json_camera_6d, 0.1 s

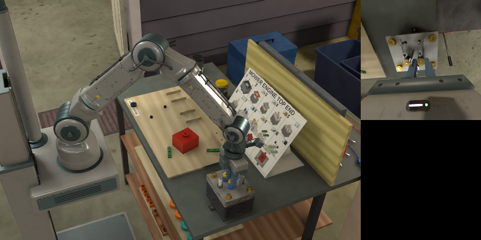R 175 204 1460, 0 78 62, 40 57 -72, 20. Base. Camera 1926, 0 -78 -62
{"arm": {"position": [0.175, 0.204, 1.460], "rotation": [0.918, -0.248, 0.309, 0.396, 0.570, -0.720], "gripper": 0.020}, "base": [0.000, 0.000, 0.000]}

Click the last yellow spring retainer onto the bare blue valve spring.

{"arm": {"position": [0.175, 0.206, 1.461], "rotation": [0.918, -0.249, 0.309, 0.397, 0.570, -0.719], "gripper": 0.000}, "base": [0.000, 0.000, 0.000]}
